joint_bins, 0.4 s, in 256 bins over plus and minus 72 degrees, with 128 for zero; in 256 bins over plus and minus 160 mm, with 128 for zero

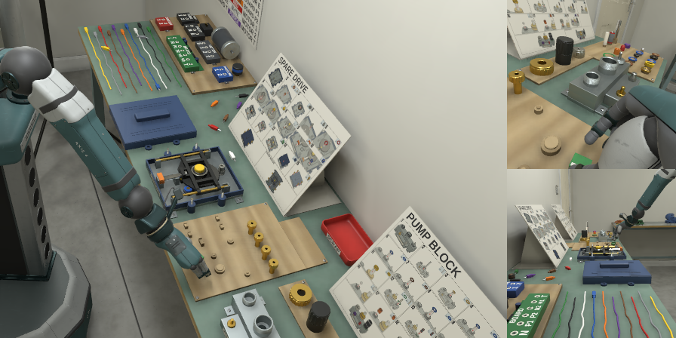R joints -64 59 82 -8 42, 349 666 35, -23 43 -87, 85 53 3, 16, tips 15 25 124, 15 69 125, 7 44 74. Torso joints 677. Base. Camera 1168 621 1109, -73 12 -67, 4 99 12

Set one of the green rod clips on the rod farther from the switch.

128 132 127 126 128 44 128 128 128 128 128 128 128 128 128 128 128 128 128
